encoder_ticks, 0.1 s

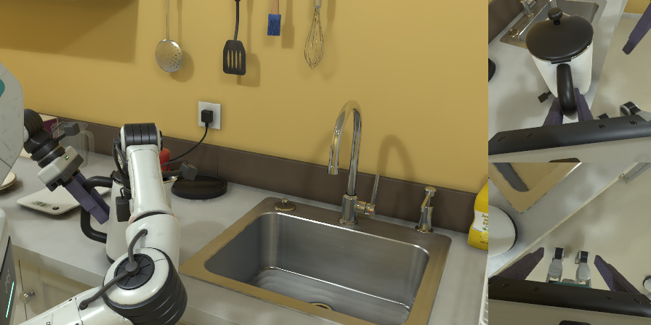R joints 110 1 -72 83 -71 109 -92, 370 51 106, 0 0 -100, 0 -100 0, 128. L joints 76 116 -31 141 119 -76 19, 311 332 111, 58 -17 -79, -28 -96 0, 24. Torso joints 239. Camera 284 -772 612, 29 90 -33, 95 -30 3
3299,2064,1226,2991,1236,3294,999,128,2912,3372,1692,3651,3407,1180,2266,24,239

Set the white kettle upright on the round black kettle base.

3298,2066,1226,2996,1236,3293,1002,128,2905,3345,1774,3609,3435,1144,2279,13,240
